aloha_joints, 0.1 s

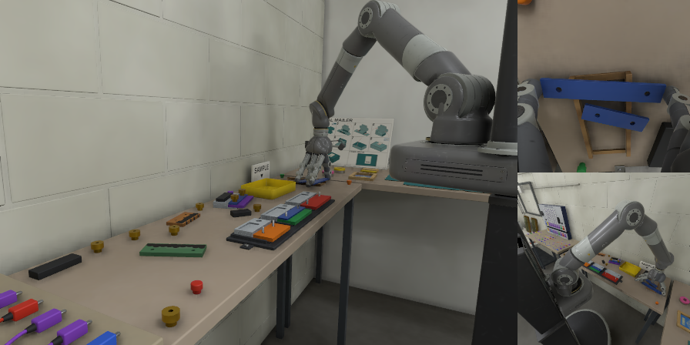R joints 27 44 1 94 -14 48 -133, 587 -263 825, 0 0 -100, -9 100 0, 152, tips 0 -91 176, 30 124 157, 0 88 178, -30 125 157. Torso joints 737. Base. Camera -129 963 1085, 64 -75 -17, -76 -65 1
[0.478, 0.776, 0.021, 1.646, -0.238, 0.832, -2.323, 1.00, 0.000, -0.091, 0.176, 0.030, 0.124, 0.157, 0.000, 0.088, 0.178, -0.030, 0.125, 0.157, 0.737, 0.000, 0.000, 0.000]

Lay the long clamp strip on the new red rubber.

[0.479, 0.776, 0.021, 1.647, -0.238, 0.832, -2.323, 0.91, 0.000, -0.088, 0.177, 0.030, 0.121, 0.160, 0.000, 0.083, 0.180, -0.030, 0.122, 0.160, 0.737, 0.000, 0.000, 0.000]
